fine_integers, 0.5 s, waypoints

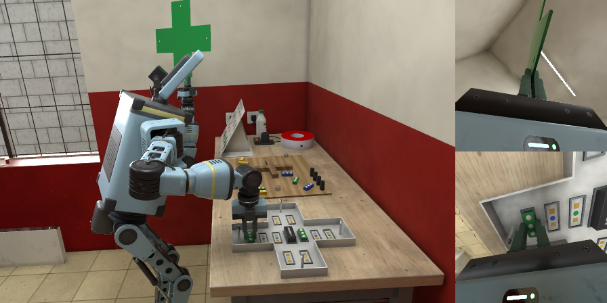R 203 -582 22, 0 -1 -100, 91 -41 1, 19. L 344 345 476, 7 4 100, -87 -49 8, 4. Base. Camera -249 -1416 635, 40 86 -32, 90 -43 -5
20340,-58198,2186,26289,16979,-61,1871,34404,34488,47648,510,805,20861,393,0,0,0

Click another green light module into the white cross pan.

20347,-58201,486,26345,16983,-121,0,34485,34247,47848,545,738,20865,39,21,14,2
